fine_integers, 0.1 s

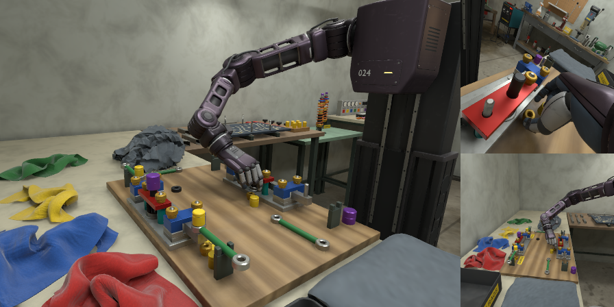R 420 -123 56, -28 7 -96, -22 97 14, 20, tips 13 17 104, 13 62 105, 5 36 62, -8 33 55, -18 33 51. Base. Camera 873 404 319, -57 -78 -25, -81 58 3
42038,-12341,5589,3500,-28382,-1537,1976,1256,1666,10417,1261,6189,10523,522,3616,6202,-819,3330,5528,-1799,3259,5058,0,0,0

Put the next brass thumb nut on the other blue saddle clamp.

42033,-12292,5411,3457,-28414,-1509,1943,1274,1711,10436,1214,6184,10531,514,3600,6244,-822,3336,5522,-1724,3250,5026,0,2,0
